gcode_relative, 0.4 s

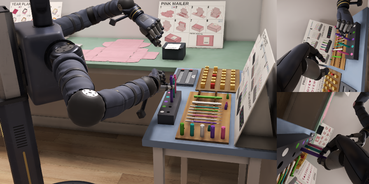R 440 -262 109, 95 8 -32, -8 100 2, 0, tips 15 36 124, 16 56 125, 7 45 63, -10 42 56, -22 42 51. L 491 -79 227, 43 -22 -87, 3 97 -23, 9, tips 15 -30 124, 15 -63 125, 6 -44 74, -10 -40 66, -21 -39 60. Base. Camera -205 -1308 615, 40 83 -39, 89 -45 -5

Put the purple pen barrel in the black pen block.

T1 G91 G1 X0.1 Y0.0 Z-4.1
